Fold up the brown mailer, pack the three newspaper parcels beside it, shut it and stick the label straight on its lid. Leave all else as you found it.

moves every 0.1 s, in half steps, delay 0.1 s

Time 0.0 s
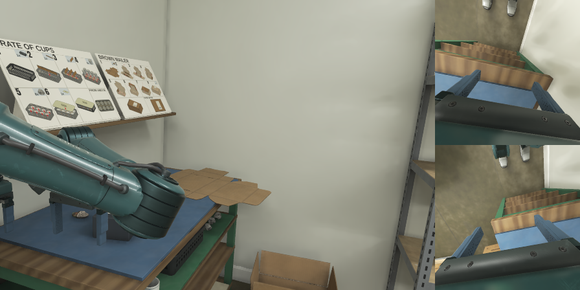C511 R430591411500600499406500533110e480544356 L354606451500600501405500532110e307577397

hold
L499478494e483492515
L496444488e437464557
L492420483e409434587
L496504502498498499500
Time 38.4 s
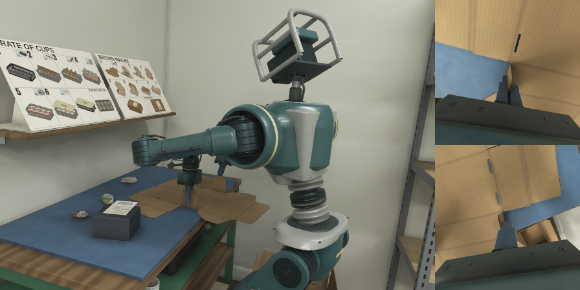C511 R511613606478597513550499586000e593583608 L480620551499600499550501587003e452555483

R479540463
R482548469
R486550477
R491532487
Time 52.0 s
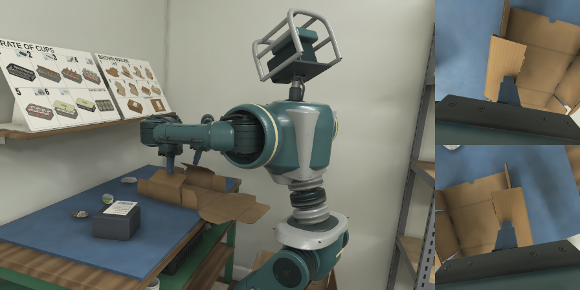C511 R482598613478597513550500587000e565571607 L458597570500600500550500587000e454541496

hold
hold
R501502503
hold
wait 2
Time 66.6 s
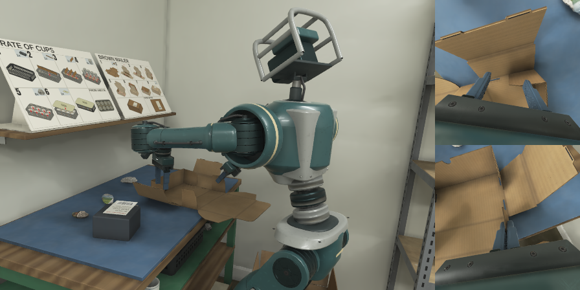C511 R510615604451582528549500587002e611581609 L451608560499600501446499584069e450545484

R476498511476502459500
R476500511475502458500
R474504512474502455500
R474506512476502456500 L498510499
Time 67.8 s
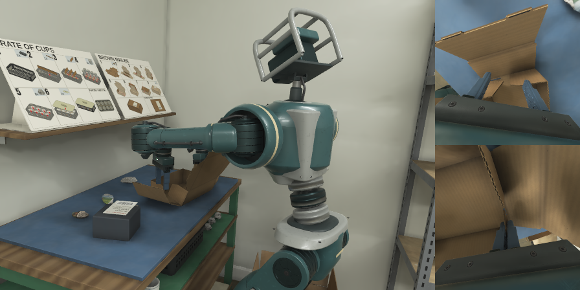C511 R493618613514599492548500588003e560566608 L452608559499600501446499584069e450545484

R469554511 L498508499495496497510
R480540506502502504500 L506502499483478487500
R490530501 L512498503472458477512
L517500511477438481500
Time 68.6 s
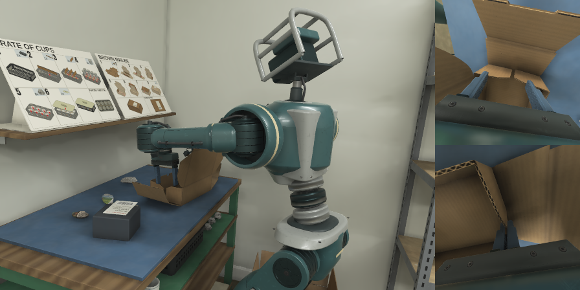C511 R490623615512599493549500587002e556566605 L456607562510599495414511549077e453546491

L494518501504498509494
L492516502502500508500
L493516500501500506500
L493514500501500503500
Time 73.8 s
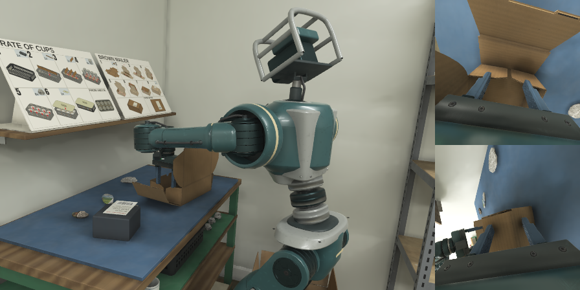C511 R472608622435560453530577556055e571576607 L455608563500600501413499549069e451545488

R498528496544500476500
R498530496542500475497
R498534499542500475500
R497534501542500475496
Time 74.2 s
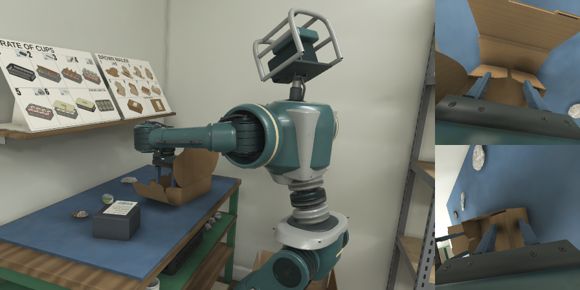C511 R472612621445579472540554574046e571574609 L455608563500600501413499549069e451545488

R499534502544500476500
R499536502544500476490
R501544506542500475500
R504546509539500475484
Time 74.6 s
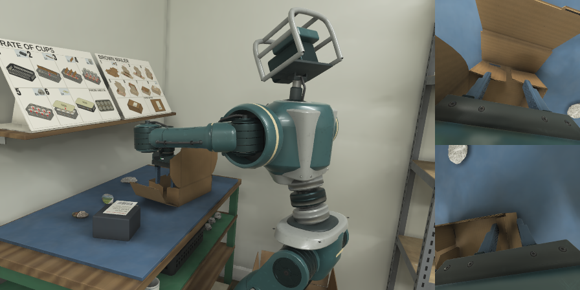C511 R471617621461592502547518587034e565571608 L454608563500600500413500549069e451545488

R510550518528500482500 L500516500
R514554523514502490485
R498506503496500500500 L493506503
hold
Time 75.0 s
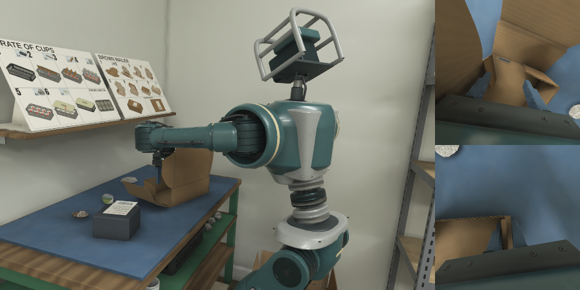C511 R471618620466593514547504588017e563570607 L455608562500600500413500550069e452545488

R499508509
hold
hold
R497504501500500500500
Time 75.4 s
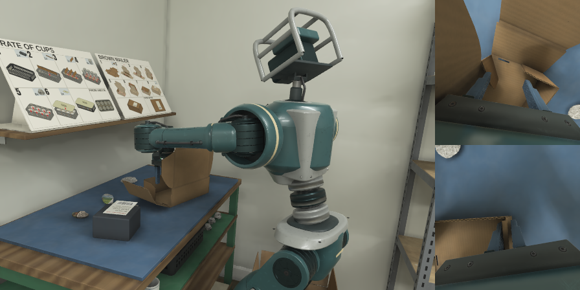C511 R470618620466593512548506588016e563570607 L454608562500600500413500549069e451545488

Re502476515
Re503456525
Re501450524
Re502452520
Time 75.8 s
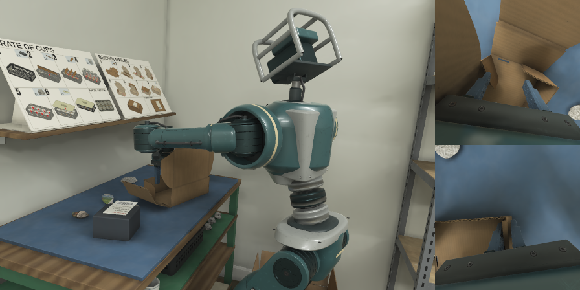C511 R470618620466593512548506588015e563566610 L454608562501600499413501549070e451545488

Re498450518
Re496450514
Re495450511
Re490450508
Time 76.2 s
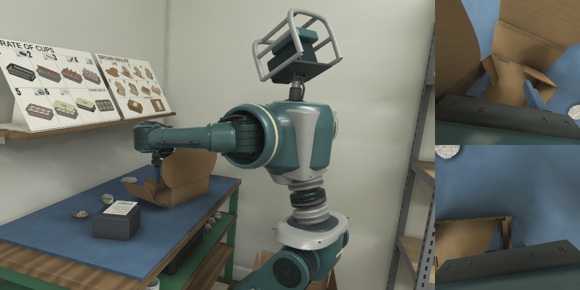C511 R470618620466593512548506587015e563555613 L454608562500600500413501549070e451545488

Re490450505 L499504502
Re487450501
R502502501e488454500
Re486450496
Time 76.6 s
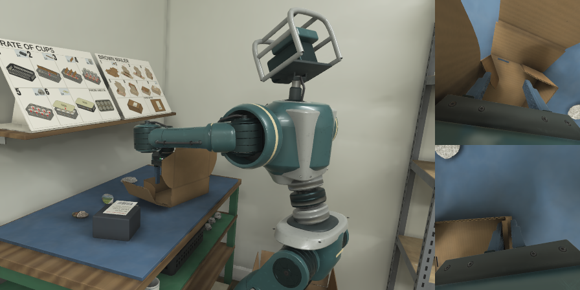C511 R470618620466593512548506587015e560544615 L454608562500600500413501549069e451545488

Re481450493
Re479454489 Le500500500
Re486470491
hold
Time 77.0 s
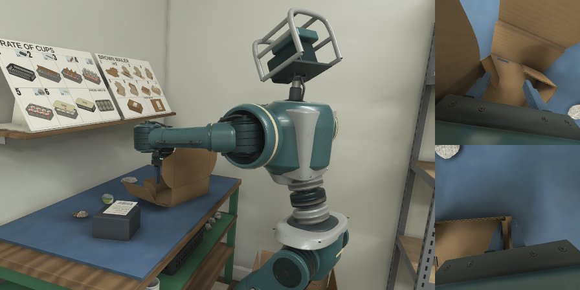C511 R470618620466593512548506588015e556533613 L454608562500600500413500549069e451545488

hold
R507516497502506497505
R514528492504514493503
R521540490505518492500
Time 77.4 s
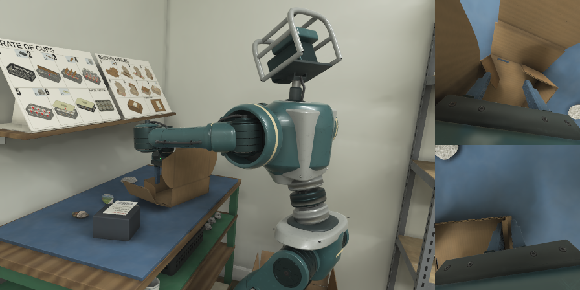C511 R471619619467593514551505586020e556532612 L454607562500600500413500549070e451545488

R516534494506518494493e490514494
R510526495503510495500e495518497
R507522493500502496494
R503516495
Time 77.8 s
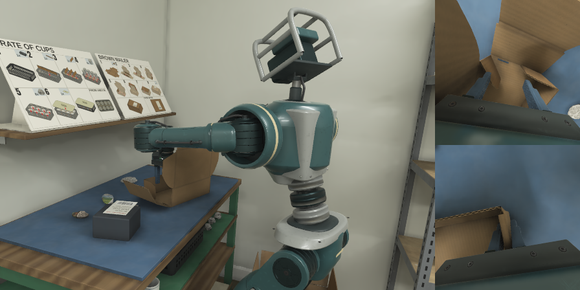C511 R473624619472594521560500580012e553534611 L454607562500600500413500549069e451545488

R502518494
R503518495503498495500
R504516498508498491507
R504516498510498488500
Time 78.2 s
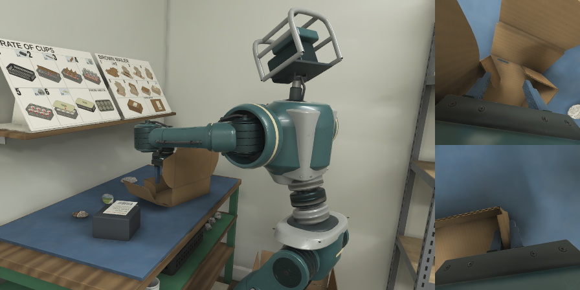C511 R474624619474594523560497580010e553534610 L454607562500600500413500550069e451545488

R504516500512500489500e485512490
R502518501509500494500e494522494
R502524501e497524498
R502526501
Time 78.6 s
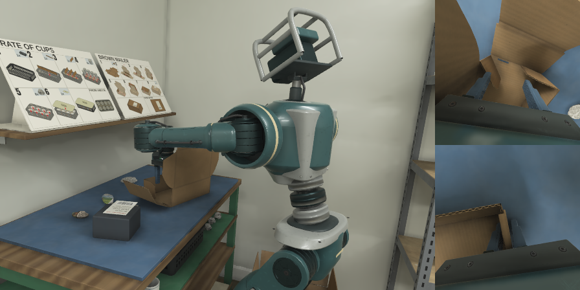C511 R475625619480594527558489581018e551536609 L454607562500600500413500549069e451545488

R502530501
R499532502
R499536502
hold
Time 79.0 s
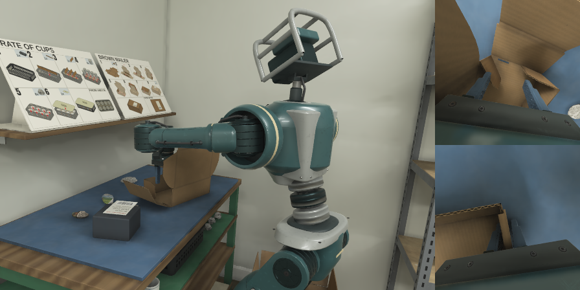C511 R475625619481595526558490581018e551537609 L454607562500600500413500549070e451545488

R499536502
R497536501
R497534501
R496520500
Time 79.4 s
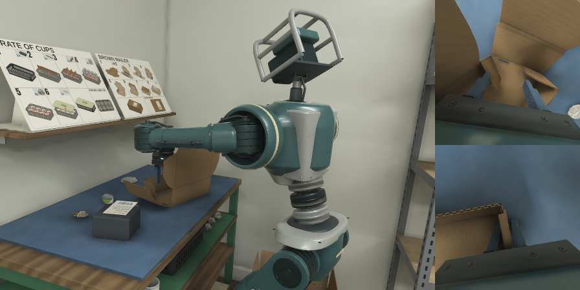C511 R475626619481595526558490581018e551537609 L454607562500600500413500549069e451545488

R496506500506502506494
R494502498504502509500
R492502495499500513492
R490502494496498514500
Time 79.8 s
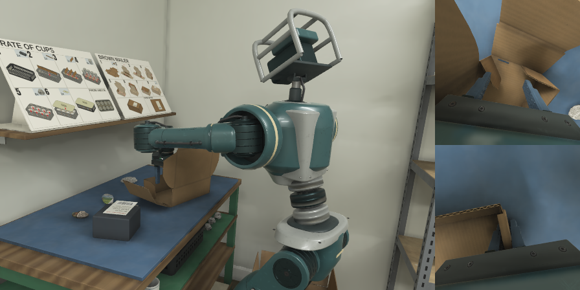C511 R475625619480595524559493580013e551537609 L454607562501600499413501550070e451545488

R492504495495498511500
R493504496499498509500
R493504496
hold
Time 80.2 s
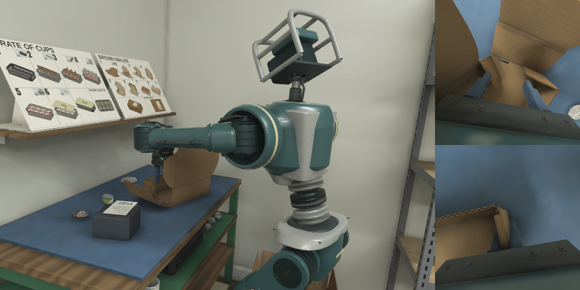C511 R474625618475595519560500580009e554537611 L454607562501600499413501550070e451545488

R493506496504496505500
L496502502
L486476510502502501500
L473452516502510504492
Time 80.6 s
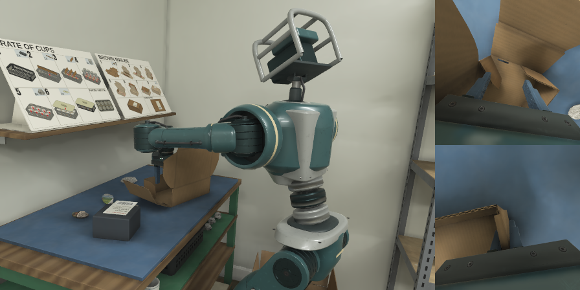C511 R474625618476595519560499580009e554537611 L454607562501600499413501550069e451545488

L466454512504536509500
L466472502505562515490
L463486495506576520500
L464486496506580520493
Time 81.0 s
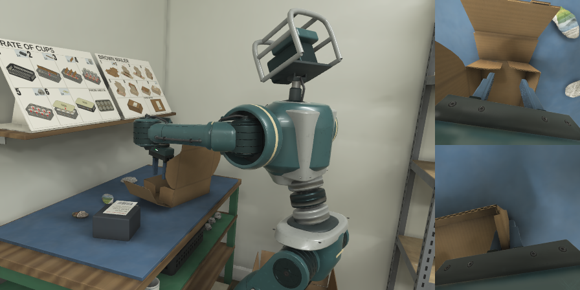C511 R474625618475595519559500581009e554537611 L447599564493600503434493574055e451540488

L467488496506578520500
L466486497506578520493
L466486497506578520500
L469486497506578520493
